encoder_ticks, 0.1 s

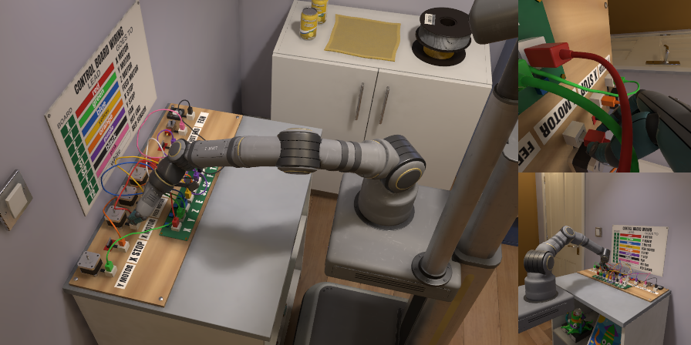R joints -35 61 -44 76 -72 -51 26, 665 166 913, 64 -4 -77, 6 100 0, 6, tips 13 26 104, 13 52 106, 6 37 56. Torso joints 571. Base. Camera 162 875 1960, 16 -66 -74, -97 -24 0
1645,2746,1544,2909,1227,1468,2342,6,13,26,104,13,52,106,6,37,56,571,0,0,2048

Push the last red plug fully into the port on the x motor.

1676,2761,1555,2883,1222,1422,2319,0,15,34,102,14,44,103,6,37,55,571,0,0,2048
